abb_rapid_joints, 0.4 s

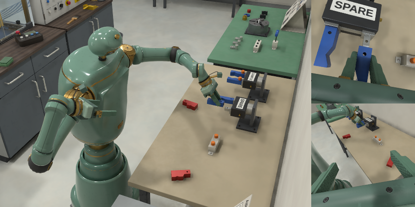R joints 7 67 68 127 -80 112 -52, 283 -330 395, 45 78 -43, 89 -45 10, 110. L joints 80 51 -68 105 77 -89 -103, 617 263 126, 61 -2 -79, -2 -100 1, 26. Torso joints 285. Base. Camera 938 -1336 1240, -32 75 -57, 92 39 -1
T_ROB_R: MoveAbsJ [7.2,67.4,68.4,126.5,-79.9,112.1,-52.2], vmax, fine, tool0;
T_ROB_R: g_MoveTo 110.0;
T_ROB_L: MoveAbsJ [79.6,51.2,-67.7,104.9,77.2,-88.8,-102.6], vmax, fine, tool0;
T_ROB_L: g_MoveTo 25.8;
Set_torso [285.1];
Set_base [0.0,0.0,0.0];

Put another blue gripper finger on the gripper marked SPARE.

T_ROB_R: MoveAbsJ [7.1,67.3,68.4,126.5,-80.0,112.2,-52.3], vmax, fine, tool0;
T_ROB_L: MoveAbsJ [76.9,50.3,-68.3,103.7,73.4,-85.4,-103.0], vmax, fine, tool0;
T_ROB_L: g_MoveTo 15.3;
Set_base [0.1,0.0,0.0];
